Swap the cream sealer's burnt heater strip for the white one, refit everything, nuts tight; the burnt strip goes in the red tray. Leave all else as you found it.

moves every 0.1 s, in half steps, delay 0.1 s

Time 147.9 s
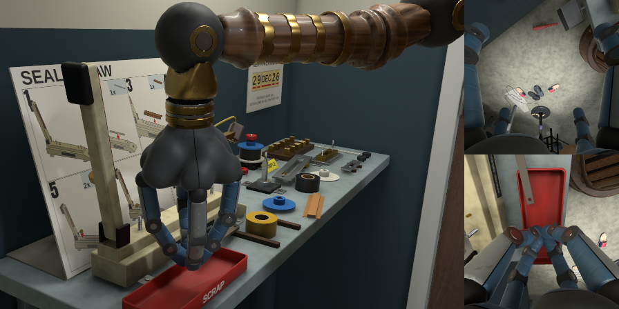C515 R494578399502600505523504403004t500489681i511500680m501513680r491501679e584495446 L428522347500600500530500595195t500610679i610500679m500390679r390500679e518458401

R502498505500498500500t500506496
R508498523495492504500t500501497i499501497m500498497r499501499
R515498544491486510500t500492499i507501499m500506499r490501501
R521496563491482510500t500485501i512501500m500511499r485501501
R523496571491482510500t500489500
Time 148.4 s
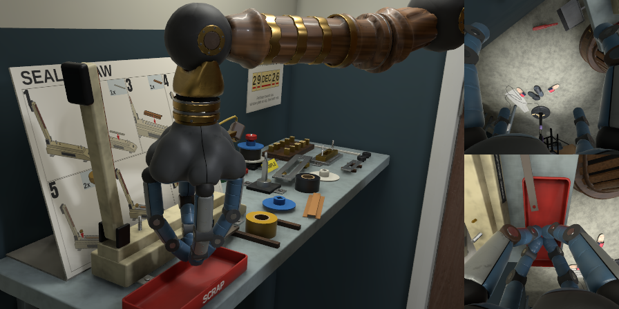C515 R495578404499600502529502404008t500487679i513500678m501514679r488501678e590497449 L428522347500600500530500595195t500610679i610500679m500390679r390500679e518458401

R520498559491482510500
R515498537493484510500r498499500
R506498519496490506500t500500499r500499500
Rm499500500
R502500499t500501500
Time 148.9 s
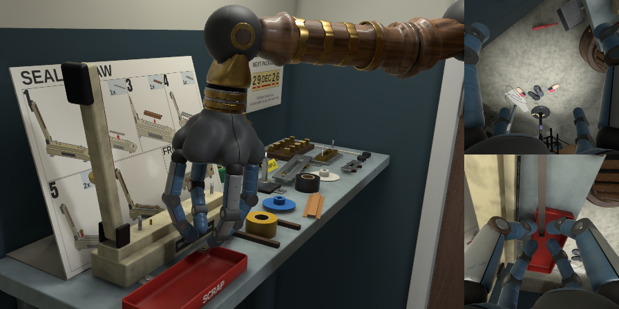C515 R499577417491599494543498410028t500476679i523501679m501524679r476501679e604500454 L428521347500600500530500595195t500610679i610500679m500390679r390500679e518458401

Ri500499499r501499500
Ri499499499m500499500
Rm500499500
hold
hold
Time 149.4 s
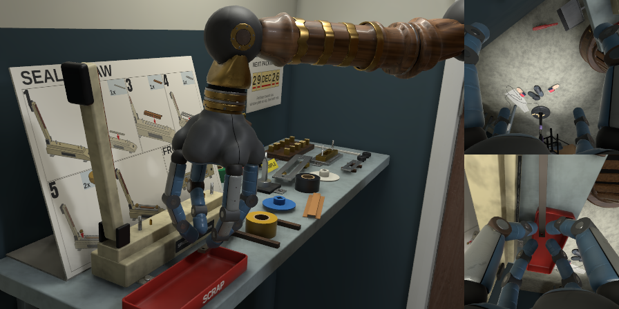C515 R499577417491599494543499410027t500477679i523500679m500523679r477500679e604500454 L428522347500600500530500595195t500610679i610500679m500390679r390500679e518458401

R503510501498502501500
R503522501495502502500
R503522501
R501514502
R501506502500500500500
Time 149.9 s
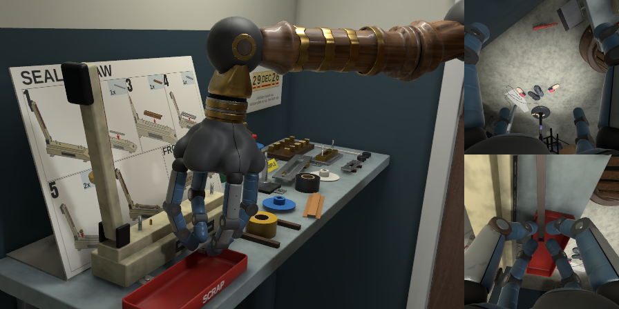C515 R499581417490599492542497409026t500477679i523500678m500523679r477500679e605500454 L428522347500600500530500595195t500610679i610500679m500390679r390500679e518458401

hold
hold
Rt500503500i498500500m500497500r503500500
Rt500505500i496500500m500495500r505500500
Rt500505500i496500500m500495500
Rt500505500i495500500m500499500r506500500
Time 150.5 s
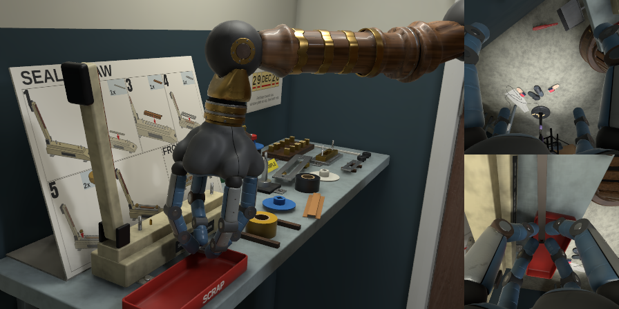C515 R498582417490599492542497409020t500481679i521500679m501520679r479500679e605500454 L428522347500600500530500595195t500610679i610500679m500390679r390500679e518458401

Rt500501499i498500499m499497498r503500498
Rt500503497i494500496m499491495r507500495
Rt500504497i493499495m499490495
R502496499505500496500i494499497m499493497r505501498
R501492497510500489500t500503499i496499498m499495497r505501498
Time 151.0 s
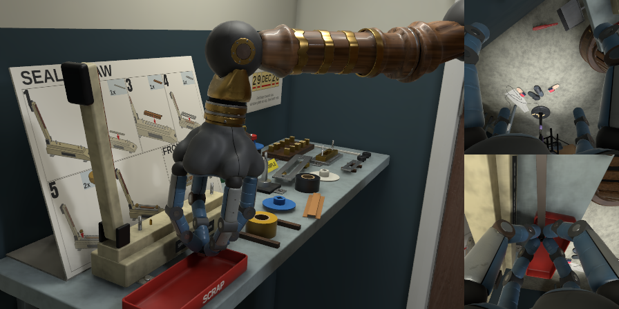C515 R499582417491599492542497409011t500484677i516501676m501515677r484499677e605500454 L428522347500600500530500595195t500610679i610500679m500390679r390500679e518458401

R499488498514500487500t500503499i495499498m499494497r506501497
R500488500516500486500t500504498i494499497m499493496r507501496
Rm498492496r508502495
R502496499503500497500i494499497r508502496
hold
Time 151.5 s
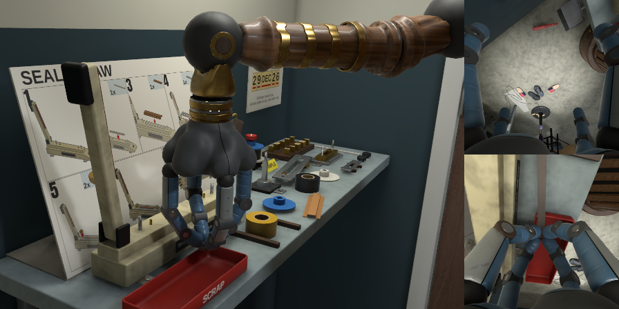C515 R498580417500600503542502409007t500486677i514501676m502513676r485497676e596499452 L428522347500600500530500595195t500610679i610500679m500390679r390500679e518458401

R503498501
Rr507503496
hold
hold
hold
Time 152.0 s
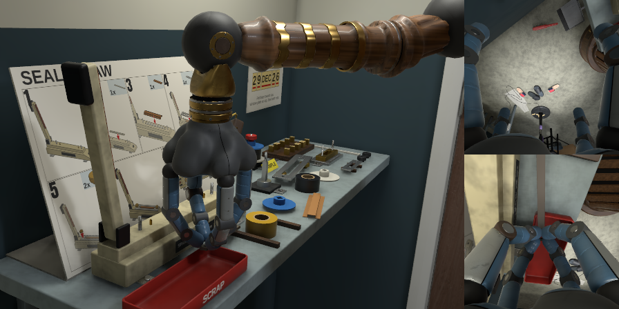C515 R499580417501600503542502409007t500487676i512500675m503513676r486497676e596498452 L428522347500600500530500595195t500610679i610500679m500390679r390500679e518458401

hold
Rt500497501i504500501m497501500r500503500
Ri504500501
Ri503500501
Rt500502499i498500499m498496498r504501498
Rt500505498i493500497m499492496r508501496
hold
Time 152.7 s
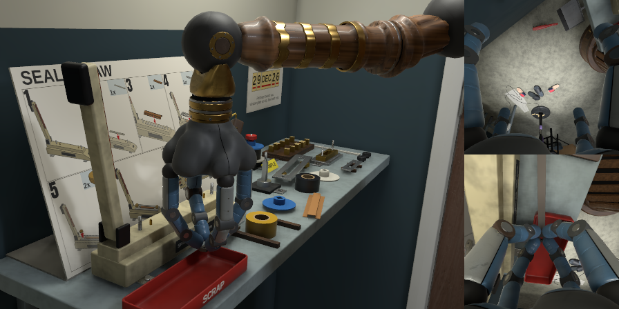C515 R499580417501600503542502409011t500485677i515500676m501515677r485499677e596498452 L428522347500600500530500595195t500610679i610500679m500390679r390500679e518458401

hold
Rt500497501i504500502m497500500r500502500
hold
Rr500502500
Rt500501499i498500499m498496498r504502497
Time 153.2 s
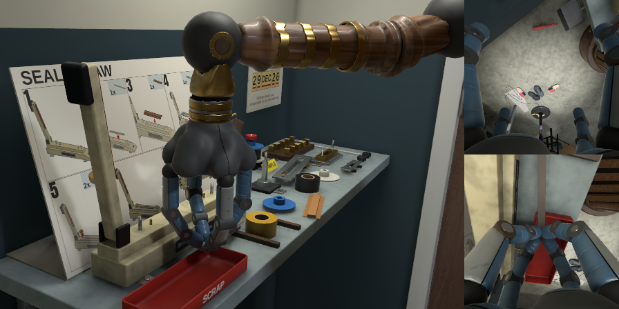C515 R499580417501600503542502409010t500485677i514500676m502515677r485498677e596499452 L428522347500600500530500595195t500610679i610500679m500390679r390500679e518458401

Rt500505498i493500497m499492496r508502496
Rr508502496
Rt500503499
Rt500497502i504500502m498500500r500502500
hold
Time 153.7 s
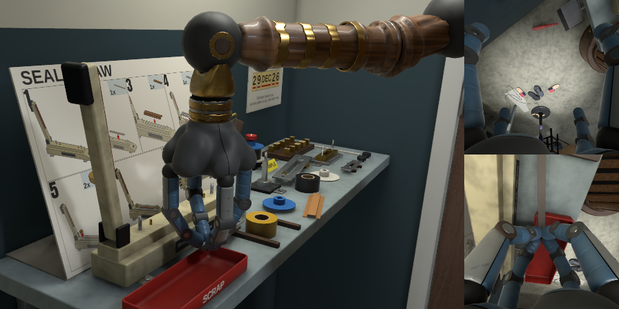C515 R499580417501600503542502409007t500488676i512500675m503514677r486498677e596499452 L428522347500600500530500595195t500610679i610500679m500390679r390500679e518458401

hold
Rt500501499i498500499m498496498r504502498
Rt500505497i493500496m498492496r508502496
Rt500504497
Rt500501499i498500498m498495497r505502497
Rt500495502i505500502m497502500r498502500
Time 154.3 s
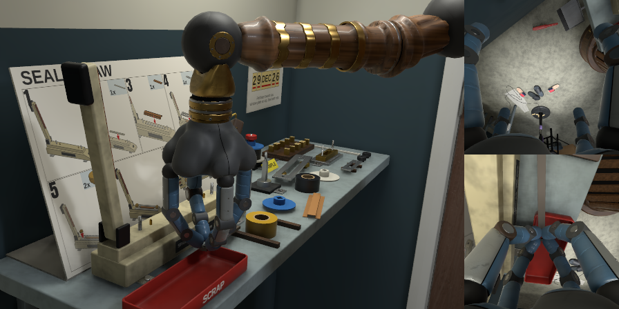C515 R499580417501600503542502409007t500487676i512500675m503514677r486498677e596498452 L428522347500600500530500595195t500610679i610500679m500390679r390500679e518458401

Rt500490503i510500504m497508502r492502502
Ri510501504m498509502r491502502
Rm499508502
Rm500503501
R506506504488502512500t500499500
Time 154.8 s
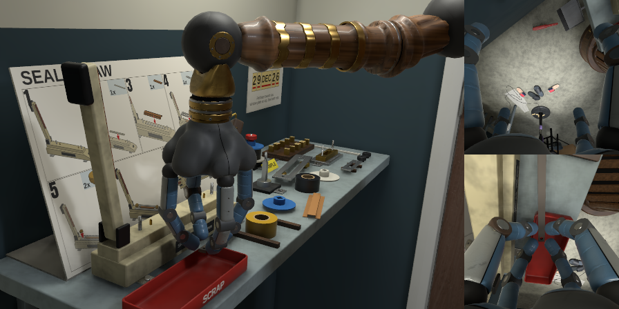C515 R499580417501600503542502409025t500478679i522500678m500522679r478500678e596498452 L428522347500600500530500595195t500610679i610500679m500390679r390500679e518458401

R508514507473502527500i501500500
R509514509478502523500
R507506506t500501500i498500500m500498500r501500500
R503506501t500504501i495500500m500495500r505500500
Rm500495500
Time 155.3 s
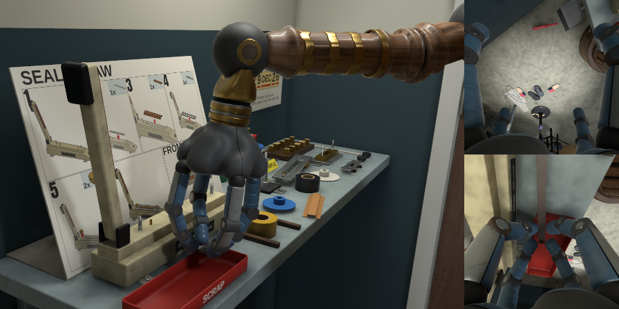C515 R499582417487599490541496409025t500478678i523500679m500523679r477500679e608501454 L429521347500600500530500595195t500610679i610500679m500390679r390500679e518458401

Rt500503501i495500500m500494500r505500500
Rt500499500i498499499m500497499r502500499
Rt500502499i493499496m500493496r506500497
Rt500503498i492499495m500493495r506501496
R504502498502500495500i493499497r506501497
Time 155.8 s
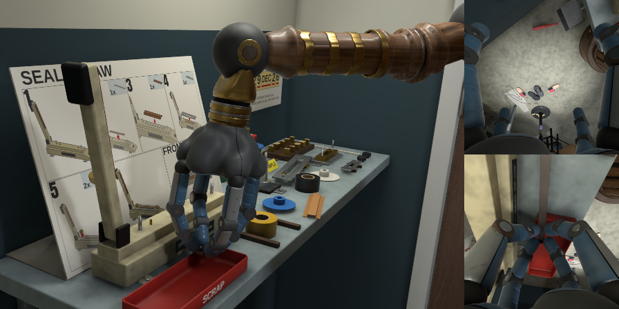C515 R499582418487599490541496409015t500482678i519501679m500517679r482499678e608501454 L428522347500600500530500595195t500610679i610500679m500390679r390500679e517458401

R502496499509500490500
R501494497511500486500t500501500i497499499m499497499r503501499
R499492498512500482500i498500499m499499500r502501499
R500492500507500486500m499499500r502501499
Rt500502499i498500499m499498499r503501498
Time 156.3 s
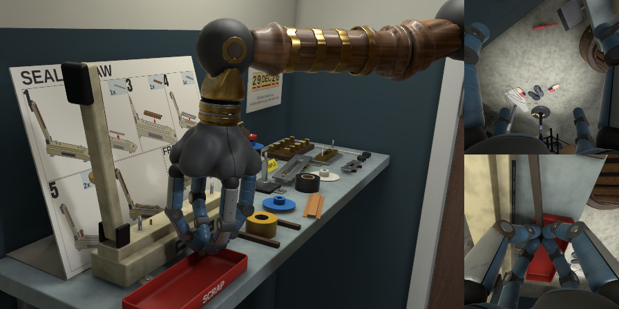C515 R499581417497600497541499409010t500484677i514500677m501514676r484499677e600499453 L428522347500600500530500595195t500610679i610500679m500390679r390500679e518458401

Rt500501499i499499500m499499500r502501499
hold
R502500499t500499500m499500500r501501499
R499502487499502503500i500500499 L503498501
R495504469495506504500t500499501
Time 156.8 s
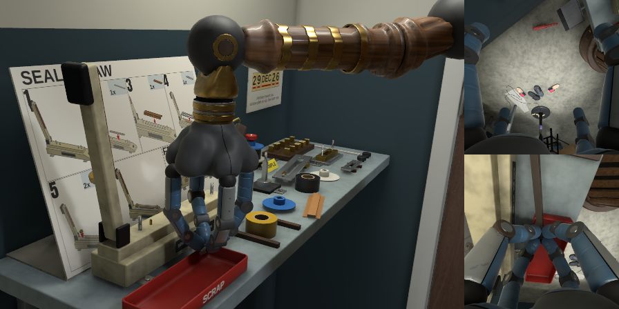C515 R499581417500600498541499409009t500485677i514500677m501514677r484499677e598499453 L428521347500600500530500595195t500610679i610500679m500390679r390500679e518458401

R491508456500512500500
R489510446509516496500
R486512440515516493500r501500500
R483514442516514491500t500501500i499500500m500499500
R477512444512512492500t500502499i498500500m500498499r502500499
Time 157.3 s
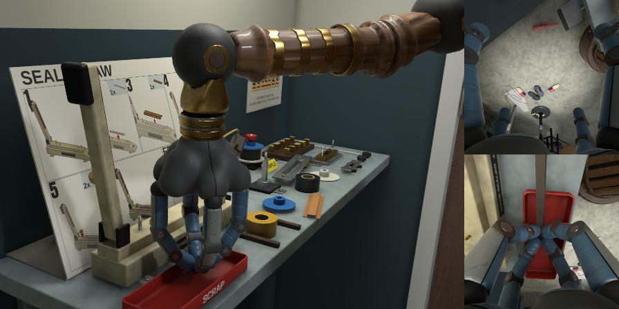C515 R496584405501600503530503405010t500484678i514500676m500513676r485500676e588496448 L428521347500600500530500595195t500610679i610500679m500390679r390500679e518458401

R474510448507508497500r503500499
R477506453504504498500m500498499
R481504462502502499500i497500498
R484502470498502501500t500499500i499500499m500501500r498501501
R489500474495500502500
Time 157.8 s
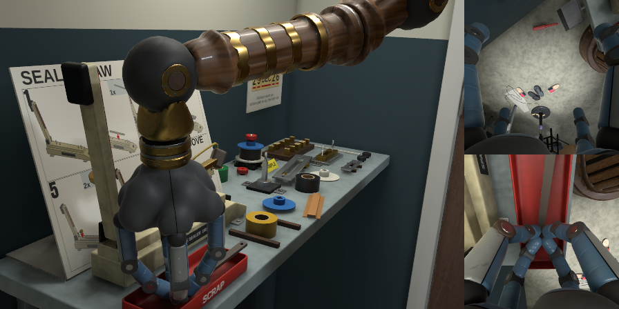C515 R489587391506599511524510403008t500485677i514500677m500512676r488499675e570487438 L428522347500600500530500595195t500610679i610500679m500390679r390500679e518458401

R493500485490500507500
R499500498486500508500t500501500
R503500503486500508500
R503500503488500508500
Rm500499500
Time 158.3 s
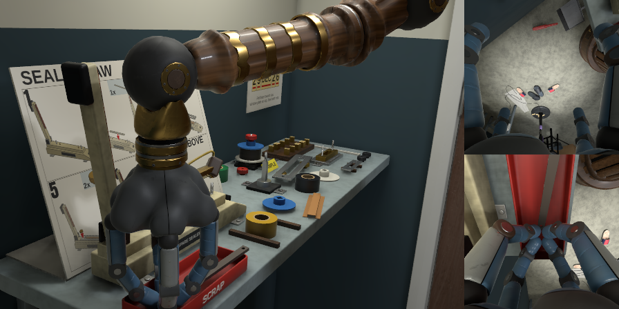C515 R487587387501600503523503403010t500484677i514501677m500514676r486500676e572489439 L428522347500600500530500595195t500610679i610500679m500390679r390500679e518458401

R503502501i498499500m500498500r501500500
Rt500501499i498499499
Rm500498499r502500499
Ri497499498
R503494501502502499500
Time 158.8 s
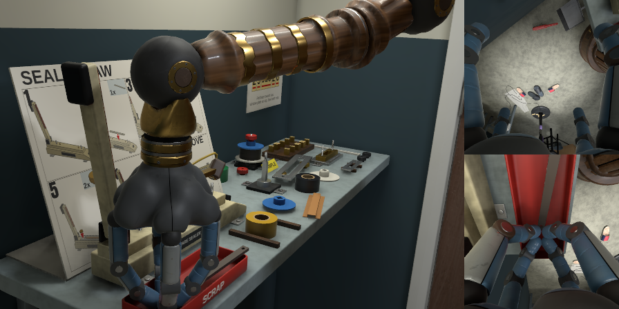C515 R487587387500600500523500403009t500484677i514501677m500513676r487500676e573490440 L428522347500600500530500595195t500610679i610500679m500390679r390500679e518458401

R503484503505506496500
R509472511506508495500t500500501i500499499m500501500r499500500
R519464522506508495500t500496501i505499501m500506502r494500502
R532472538506508495500t500493502i509500503m500510503r491500503
R543484553506508495500m500509502r491500502
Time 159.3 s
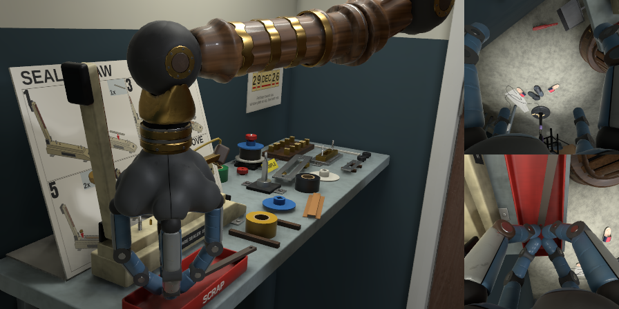C515 R489582390503600504518504402011t500483678i515500676m500514676r485500676e574490440 L428522347500600500530500595195t500610679i610500679m500390679r390500679e518458401

R547492556506508495500i505500501
R540494550506508495500
R530498537508506494500r499500501
R520498524508506494500
R510498513
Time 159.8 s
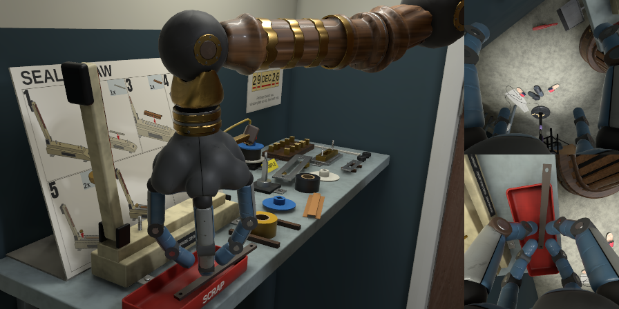C515 R499579403508599510511509401026t500477679i523500678m500523678r477500679e584495446 L428521347500600500530500595195t500610679i610500679m500390679r390500679e518458401

R505498506504502498500
hold
R504498500500500500500
hold
R514498516497502503500
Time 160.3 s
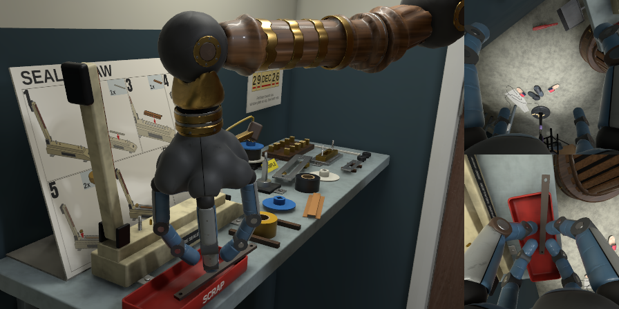C515 R500579404510599512509511401026t500477679i523500678m500523679r476500679e584495446 L428522347500600500530500595195t500610679i610500679m500390679r390500679e518458401

R527496536494502505500
R542494556490502507500
R551494569491504509500
R558494575491504509500
R558494575493502508500
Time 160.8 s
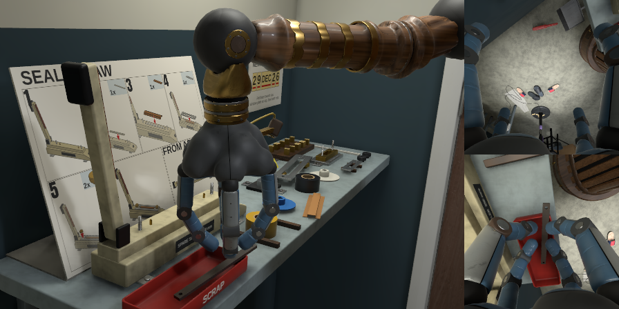C515 R508578415505600506506505400026t500477679i523500678m500523679r476500679e601500452 L428522347500600500530500595195t500610679i610500679m500390679r390500679e518458401

R549502566494502505500
R536510552495502504500
R520516530
R509520509
R498514496
